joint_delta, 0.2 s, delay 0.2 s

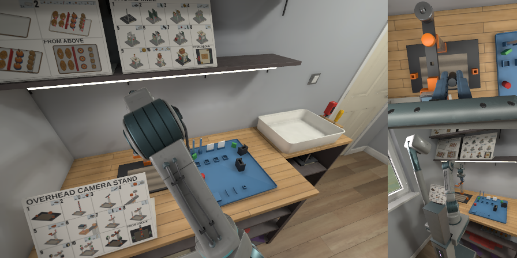R joints -37 33 -30 82 15 56 8, 652 167 301, 25 -1 -97, -2 -100 0, 15. Torso joints 608. Base. Camera 7 124 775, 77 -24 -59, -30 -96 0

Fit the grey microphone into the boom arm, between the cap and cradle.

R497567516401509530540485 B500500500
